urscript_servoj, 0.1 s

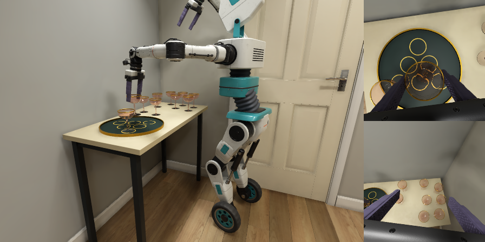R joints 145 -5 -81 51 -77 103 -122, 458 59 1384, 59 7 -80, 7 -100 -4, 128. L joints 97 83 -96 90 87 -82 25, 446 548 925, 16 5 -99, 31 -95 0, 88. Torso joints 347. Base. Camera -525 1229 1114, 63 -73 -28, -76 -66 0
servoj([2.5228, -0.0838, -1.4210, 0.8982, -1.3524, 1.7961, -2.1346]) # right
rq_move(0) # right
servoj([1.6902, 1.4552, -1.6777, 1.5631, 1.5163, -1.4307, 0.4280]) # left
rq_move(79) # left
set_torso([0.347])
set_base([0.000, 0.000, 0.0000])

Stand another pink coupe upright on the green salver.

servoj([2.5227, -0.0839, -1.4196, 0.8967, -1.3535, 1.7979, -2.1356]) # right
servoj([1.7105, 1.4235, -1.7066, 1.3699, 1.5370, -1.4139, 0.2812]) # left
rq_move(88) # left
set_base([0.000, 0.000, 0.0003])
